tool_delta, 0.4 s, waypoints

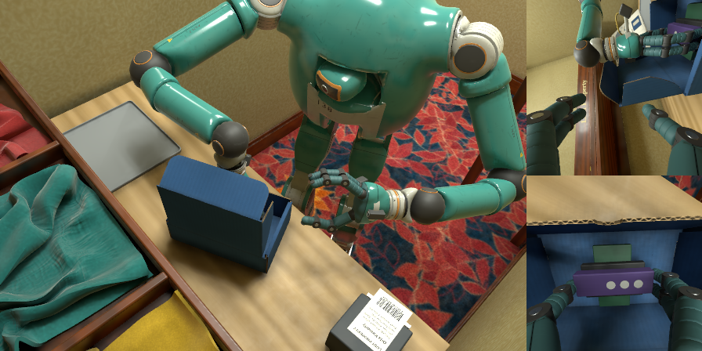R -49 854 578, 0 100 -7, 94 -2 -35, 99, tips 0 -59 146, 12 57 148, -12 57 148. L 114 693 502, -99 -12 -5, -10 95 -31, 78, tips 0 48 145, 12 -47 147, -12 -48 147. Base. Camera 1669, 2 77 63, 100 -2 0

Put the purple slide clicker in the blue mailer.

R500500501500500500486t500528500i500479501m500476500 L501500500500500500501t500500500i500500500m500500499 B500500500
